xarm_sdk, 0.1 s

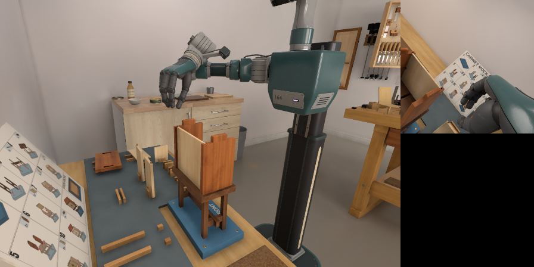R 544 -34 307, 24 11 -97, 89 36 26, 18, tips 15 30 125, 23 63 125, 6 63 126, -10 40 66, -22 39 59. Base. Camera 788 511 418, -49 -81 -32, -86 52 2
arm.set_servo_cartesian([543.7, -34.1, 307.0, 164.9, -0.7, 112.3])
arm.set_gripper_position(160)
arm.move_thumb(14.7, 30.0, 124.6)
arm.move_index(23.5, 63.1, 125.2)
arm.move_middle(6.4, 63.1, 125.6)
arm.move_ring(-9.6, 40.4, 66.1)
arm.move_little(-21.7, 39.2, 59.3)
base.move(0.0, 0.0, 0.0)

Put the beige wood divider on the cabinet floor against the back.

arm.set_servo_cartesian([536.4, -68.5, 295.7, 163.7, 5.9, 118.8])
arm.set_gripper_position(161)
arm.move_thumb(14.8, 30.7, 124.6)
arm.move_index(23.4, 63.1, 125.2)
arm.move_middle(6.4, 63.2, 125.6)
arm.move_ring(-9.6, 40.4, 66.2)
arm.move_little(-21.4, 39.1, 58.8)
base.move(-0.1, -0.2, 0.0)
